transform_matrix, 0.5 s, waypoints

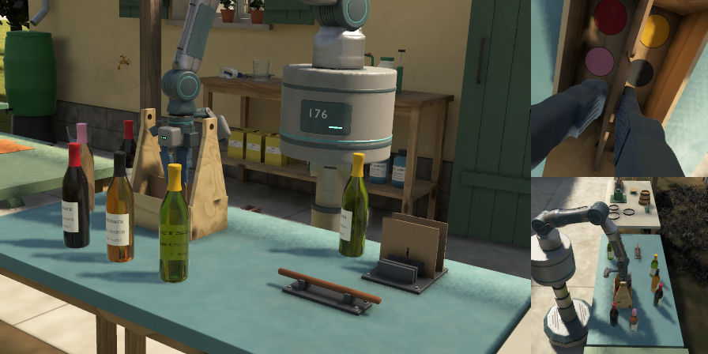R 483 -296 113, 0 1 -100, -95 31 0, 14. Base. Camera 1917 372 514, -93 -29 -23, -30 95 4
matrix: -0.306 -0.952 0.001 0.483 -0.952 0.306 0.010 -0.296 -0.010 0.002 -1.000 0.113; gripper: 0.014
base: 0.000 0.000 0.000

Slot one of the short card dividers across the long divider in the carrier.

matrix: -0.306 -0.952 0.002 0.511 -0.952 0.306 0.012 -0.290 -0.011 0.002 -1.000 0.203; gripper: 0.022
base: 0.000 0.001 0.000
